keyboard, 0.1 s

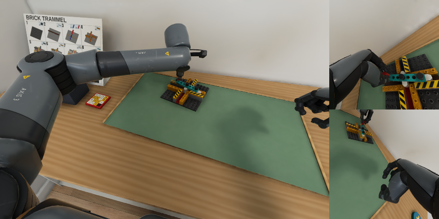R 433 335 277, 0 100 0, -20 0 98, 8, tips 17 29 108, 25 63 109, 6 44 75, -13 40 66. L 71 370 562, 0 100 1, -16 1 -99, 7, tips 17 -33 124, 24 -56 124, 6 -56 124, -14 -43 57. Base. Camera 458, 0 73 68, 100 0 0

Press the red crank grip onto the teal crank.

L> x7
